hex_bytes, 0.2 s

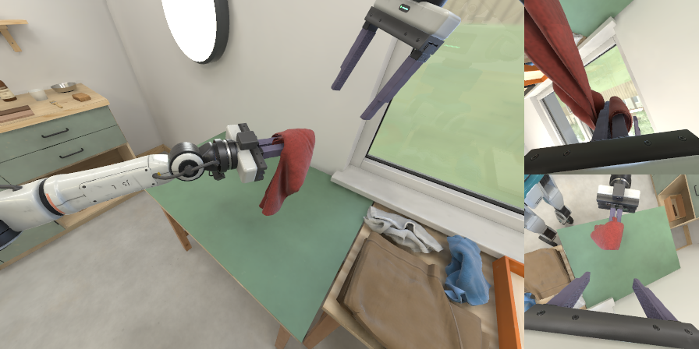R 198 147 422, -29 95 15, -36 -25 90, 100. L 91 243 393, 91 9 40, -36 -27 89, 4. Base. Head 0 41. Camera 629, 0 66 75, 100 0 0

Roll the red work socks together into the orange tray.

800800800800800800385800800800800800800FF2800800800800800
